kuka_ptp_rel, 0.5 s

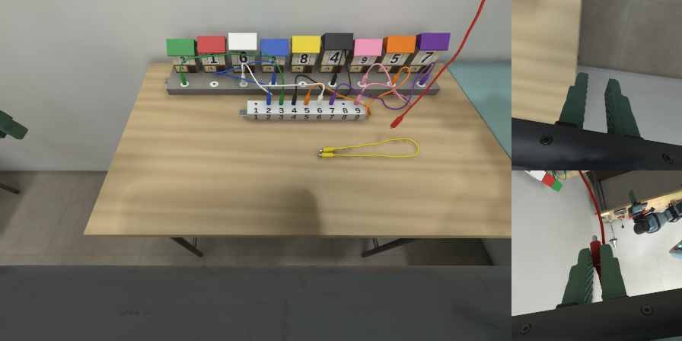R joints 152 49 -77 41 145 -110 -58, 552 -377 489, 8 88 -47, -99 10 2, 10. L joints 145 78 -95 119 98 -97 37, 435 391 183, 8 0 -100, 8 100 0, 20. Torso joints 301. Base. Head 0 60. Camera 213 0 444, 50 0 -87, 0 -100 0

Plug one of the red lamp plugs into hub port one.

R: GRIP(0.0)
